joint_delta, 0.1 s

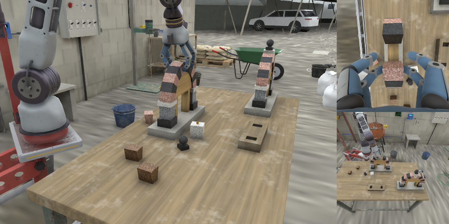R joints 33 10 103 17 60 20, 763 -223 238, 24 15 -96, 50 -87 -1, 66, tips 18 -41 146, 18 41 146, -18 28 145, -18 -28 146. Torso joints 346. Base. Camera 174 -1028 423, 52 78 -35, 83 -56 0

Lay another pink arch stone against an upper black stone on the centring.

R502501502500498498501t500500500i500500500m500483495r500517495 B500500500
